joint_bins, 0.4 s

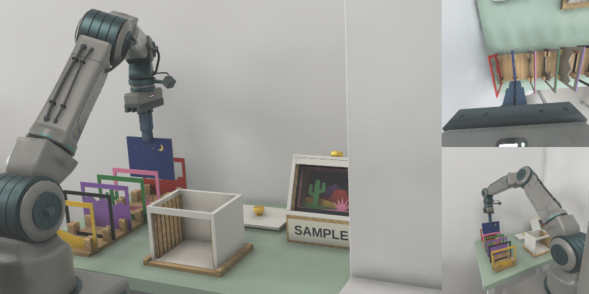R joints 4 41 31 69 -20 75 116, 654 140 1054, 0 0 -100, -100 0 0, 2. Torso joints 521. Base. Camera -743 -831 1420, 85 46 -23, 46 -88 -7

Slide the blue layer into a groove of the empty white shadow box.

161 96 138 150 140 138 107 1 128 128 128 128
